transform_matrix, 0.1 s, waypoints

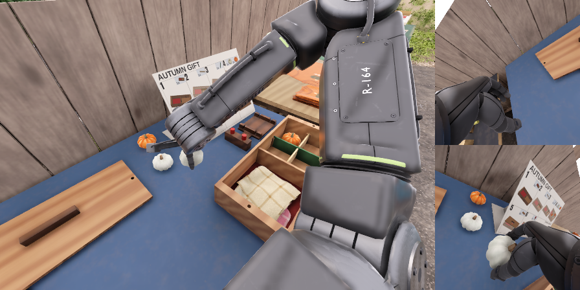R 429 -222 123, 3 -2 -100, 84 -54 4, 64, tips 13 3 105, 20 80 107, 5 79 106, -9 36 47, -18 35 43. L 282 459 191, 0 0 -100, -92 -40 0, 44, tips 13 -11 105, 17 -67 105, 3 -68 105, -11 -68 102, -24 -70 92. Base. Head -40 43. Camera 115 -52 488, 56 -47 -68, -64 -76 0
right matrix: 0.536 0.844 0.031 0.429 0.844 -0.535 -0.017 -0.222 0.002 0.036 -0.999 0.123; gripper: 0.064; thumb: 0.013 0.003 0.105; index: 0.020 0.080 0.107; middle: 0.005 0.079 0.106; ring: -0.009 0.036 0.047; little: -0.018 0.035 0.043
left matrix: 0.395 -0.919 -0.001 0.282 -0.919 -0.395 0.000 0.459 0.000 0.001 -1.000 0.191; gripper: 0.044; thumb: 0.013 -0.011 0.105; index: 0.017 -0.067 0.105; middle: 0.003 -0.068 0.105; ring: -0.011 -0.068 0.102; little: -0.024 -0.070 0.092
base: 0.000 0.000 0.000
head: -0.701 0.749

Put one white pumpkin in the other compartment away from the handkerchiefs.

right matrix: 0.524 0.851 0.030 0.409 0.851 -0.524 -0.019 -0.304 0.000 0.035 -0.999 0.147; gripper: 0.050; thumb: 0.014 0.015 0.106; index: 0.019 0.077 0.108; middle: 0.005 0.078 0.106; ring: -0.009 0.035 0.047
left matrix: 0.395 -0.919 -0.001 0.282 -0.919 -0.395 0.001 0.458 -0.001 0.001 -1.000 0.191; gripper: 0.045
head: -0.694 0.750
